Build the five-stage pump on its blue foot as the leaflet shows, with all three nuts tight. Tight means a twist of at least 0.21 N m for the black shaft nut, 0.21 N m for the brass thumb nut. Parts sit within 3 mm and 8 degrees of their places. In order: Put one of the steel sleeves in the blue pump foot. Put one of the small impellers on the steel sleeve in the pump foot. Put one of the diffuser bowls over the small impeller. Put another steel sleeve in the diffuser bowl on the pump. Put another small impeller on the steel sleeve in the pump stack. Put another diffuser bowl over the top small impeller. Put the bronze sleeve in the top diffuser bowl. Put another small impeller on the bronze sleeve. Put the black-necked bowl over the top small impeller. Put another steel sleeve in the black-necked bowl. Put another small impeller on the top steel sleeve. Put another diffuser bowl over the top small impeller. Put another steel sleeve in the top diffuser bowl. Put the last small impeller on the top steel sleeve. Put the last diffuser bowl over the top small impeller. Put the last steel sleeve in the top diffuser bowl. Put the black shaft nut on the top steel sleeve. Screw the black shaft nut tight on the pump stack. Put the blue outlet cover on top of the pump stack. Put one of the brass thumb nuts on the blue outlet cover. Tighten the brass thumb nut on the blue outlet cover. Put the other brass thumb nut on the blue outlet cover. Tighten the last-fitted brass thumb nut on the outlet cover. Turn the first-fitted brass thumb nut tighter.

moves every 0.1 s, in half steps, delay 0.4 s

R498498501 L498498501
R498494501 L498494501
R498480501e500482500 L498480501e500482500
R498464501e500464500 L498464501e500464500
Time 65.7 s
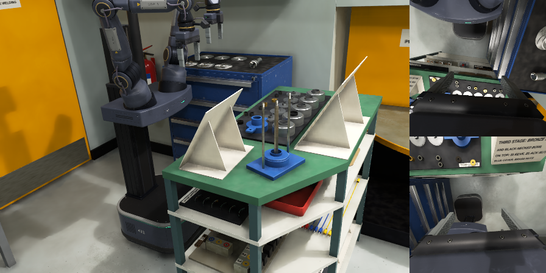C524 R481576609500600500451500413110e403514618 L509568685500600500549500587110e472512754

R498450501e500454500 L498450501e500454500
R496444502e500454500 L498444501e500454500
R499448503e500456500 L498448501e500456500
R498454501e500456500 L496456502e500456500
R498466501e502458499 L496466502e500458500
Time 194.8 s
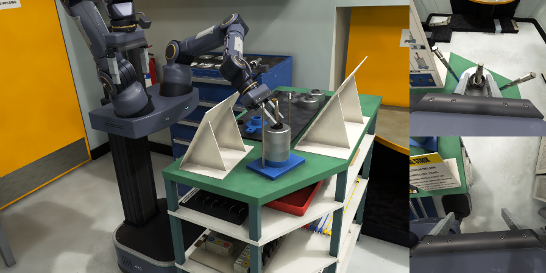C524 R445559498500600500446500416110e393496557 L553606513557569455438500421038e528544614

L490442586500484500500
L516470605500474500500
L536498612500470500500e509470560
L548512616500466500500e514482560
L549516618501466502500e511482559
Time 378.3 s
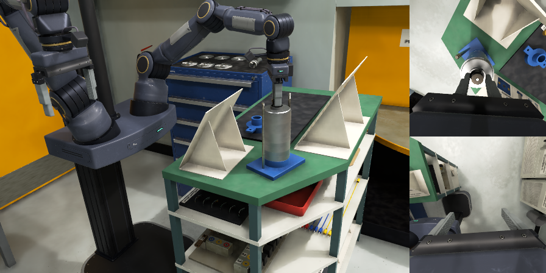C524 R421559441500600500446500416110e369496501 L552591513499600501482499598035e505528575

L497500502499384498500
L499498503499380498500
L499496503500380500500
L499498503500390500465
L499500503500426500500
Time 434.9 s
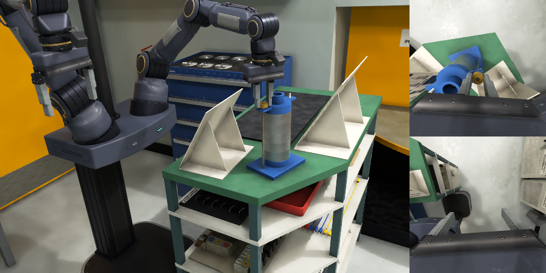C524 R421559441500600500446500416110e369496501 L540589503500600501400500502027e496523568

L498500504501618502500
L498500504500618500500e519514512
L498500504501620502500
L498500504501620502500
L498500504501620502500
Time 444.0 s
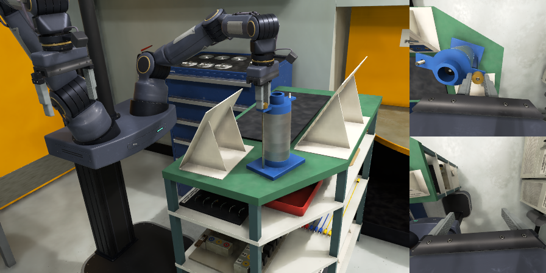C524 R421559441500600500446500416110e369496501 L540590503499600500425500433027e511537576

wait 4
L498498501500496500510
L498498501500486500508e503506498
L498498501500448500500
L498498501500408500500
L498498504500386500500
L498498504500380500500
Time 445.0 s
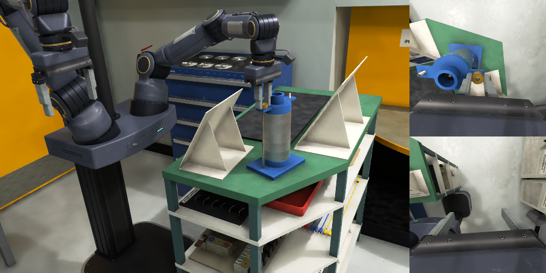C524 R421559441500600500446500416110e369496501 L540590503499600500427499432035e512538576

L499498503500382500500e493494497
L498498501500380500500
L499498503500382500500
L499498503500380500500
L499498503500380500500
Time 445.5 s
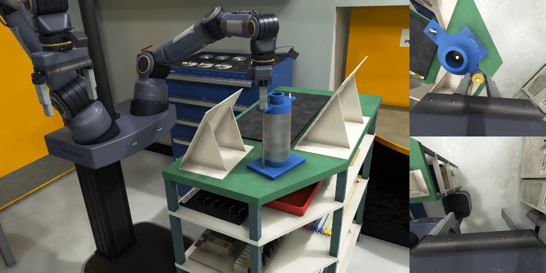C524 R421559441500600500446500416110e369496501 L540590503499600500520500402035e510535576

L498498501500380500500e492492495
L497498502500380500500
L498500504500382500500
L499498503500382500500
L499498503500382500500
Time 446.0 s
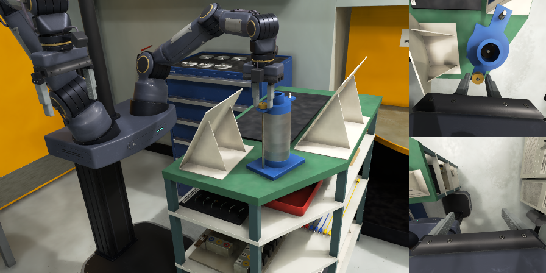C524 R421559441500600500446500416110e369496501 L540590503500600499595500470035e507531575

L499498503500382500500e491494494
L499498503500382500500
L499498503500380500500
L499498503500380500500
L498498504500378500500
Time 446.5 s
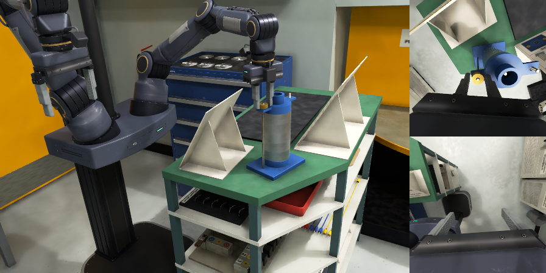C524 R421559441500600500446500416110e369496501 L539590503500600500573500569035e504528573

L499498503499380498500
L498498501499382498500e491496494
L499498503500380500500
L499500503498380501500
L498498504499382498500
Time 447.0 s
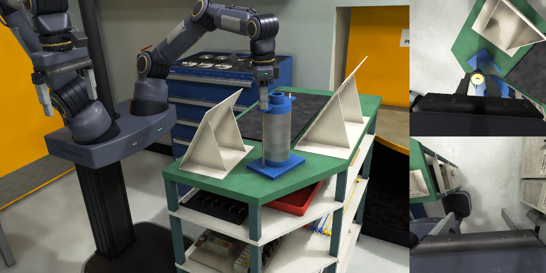C524 R421559441500600500446500416110e369496501 L540590503500600501486499599035e501526571

L498498504500380500500
L498498501500390500465
L499500503500428500500
L499498503499474498500
L499498503499538498500
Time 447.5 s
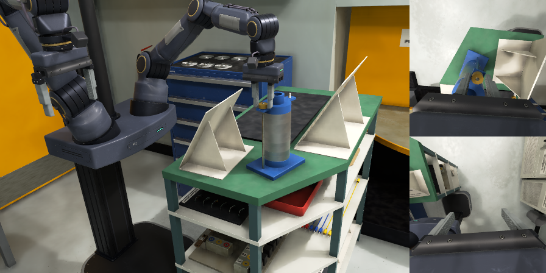C524 R421559441500600500446500416110e369496501 L539590503500600501406500534035e498524569

L499498503500590500500
L498498504500616500500e519512512
L498498504500620500500
L498498504501620502500
L498498504501620502500
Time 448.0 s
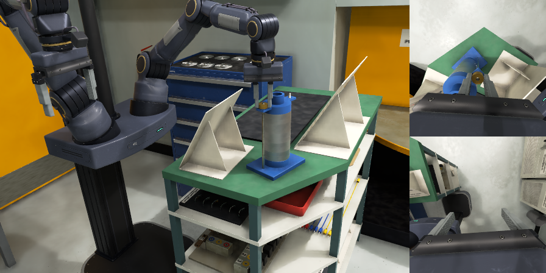C524 R421559441500600500446500416110e369496501 L540590503500600501409500542026e497523568

L498498504501622502500
L498498504501622502500
L498498504501622502500e519516507
L498498504500618500500
L498498504500618500500
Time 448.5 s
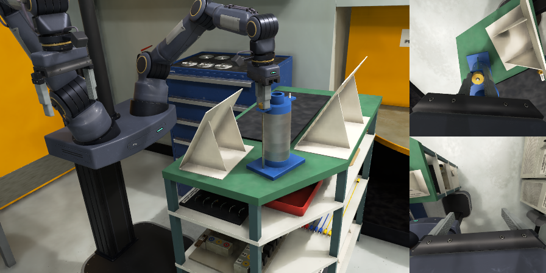C524 R421559441500600500446500416110e369496501 L540590503501600500495500600026e501526571

L498498504500620500500
L498498504500620500500
L498498504502622499500
L498498504502620499500e515520502
L498498504502622499500
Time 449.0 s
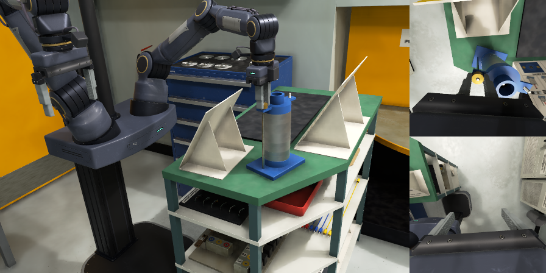C524 R421559441500600500446500416110e369496501 L540590503500600499585500552026e505528574

L498498504500620500500
L498498504500620500500
L498498504500620500500
L498498504500622500500
L498498504500620500500
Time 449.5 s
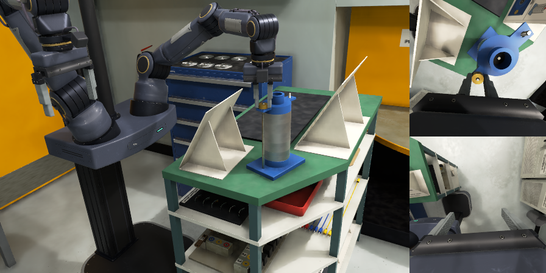C524 R421559441500600500446500416110e369496501 L540590503500600500591500459026e508532575

L498498504500620500500e512518500
L498498504500620500500
L498498504500620500500
L498498504500620500500
L498498504500612500500
